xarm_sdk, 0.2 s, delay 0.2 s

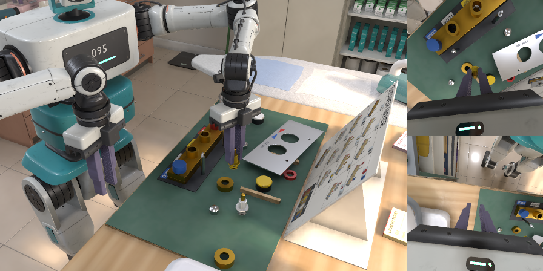R 374 -204 172, 0 0 -100, -20 98 0, 26. L 483 129 95, 2 0 -100, 27 96 1, 18. Base. Camera 944 -595 762, -50 65 -57, 79 62 0
right.set_servo_cartesian([373.5, -204.1, 172.5, -180.0, 0.1, -168.3])
right.set_gripper_position(176)
left.set_servo_cartesian([483.1, 128.6, 95.4, 179.6, 1.2, 164.5])
left.set_gripper_position(123)
base.move(0.0, 0.0, 0.0)

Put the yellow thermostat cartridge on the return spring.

right.set_servo_cartesian([373.7, -204.4, 172.1, -179.9, 0.1, -168.3])
left.set_servo_cartesian([378.2, 179.9, 110.4, 179.9, 0.0, 181.3])
left.set_gripper_position(2)
base.move(0.0, -0.1, 0.0)
